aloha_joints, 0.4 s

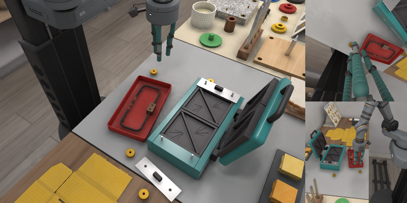R joints 39 -77 28 131 -7 23 -45, 409 73 116, 1 0 -100, 98 -22 1, 36. Torso joints 803. Base. Camera 748 -508 647, -35 54 -77, 84 55 1
[0.682, -1.338, 0.492, 2.286, -0.124, 0.410, -0.780, 0.28, 0.803, 0.000, 0.000, 0.000]

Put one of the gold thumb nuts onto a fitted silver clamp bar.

[0.748, -1.477, 0.667, 2.339, -0.051, 0.155, -0.912, 0.28, 0.804, 0.000, 0.000, 0.000]
